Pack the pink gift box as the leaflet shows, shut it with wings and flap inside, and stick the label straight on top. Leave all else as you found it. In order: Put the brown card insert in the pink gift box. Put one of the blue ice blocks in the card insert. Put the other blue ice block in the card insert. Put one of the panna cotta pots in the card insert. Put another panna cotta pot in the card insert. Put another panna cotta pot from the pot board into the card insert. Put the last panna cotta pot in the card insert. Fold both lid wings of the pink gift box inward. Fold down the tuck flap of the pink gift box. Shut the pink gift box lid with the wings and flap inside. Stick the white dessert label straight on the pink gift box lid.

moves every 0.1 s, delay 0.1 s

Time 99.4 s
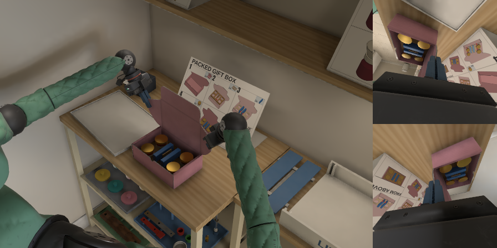C541 R524767529471584546416501445003e557763386 L466767589546584471555499584002e346730521

R492498496500516500500e490511504 L496498493500484500500
R491498497500516500500 L496498492500484499500
R491498497500515500500 L496498492500485500500
R491498497500515500500 L497498492500485500500e491504498
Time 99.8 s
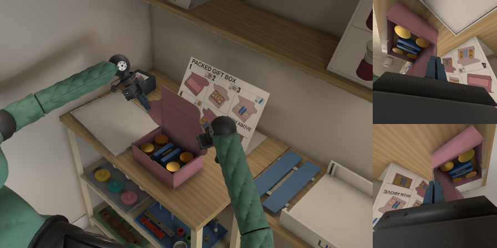C541 R522767528481584551407500464003e555767384 L464767586551584481536500593002e336735519

R491498498500515501500 L498498492500484500500
R491498499500516501500 L498498492500484500500
R491498499500515500500 L498498492500485500500
R490498499500515500500 L498498492500484499500
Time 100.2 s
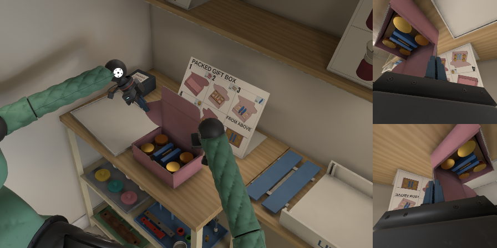C541 R518767527494584554401500490003e552771385 L464767583554584494510500599002e328737518

R490498500500516500500 L499498492500484499500
R490498500500516500500 L499498492500485500500
R491498501500515500500 L500498492500485500500
R491498501500515500500 L500498492500484499500
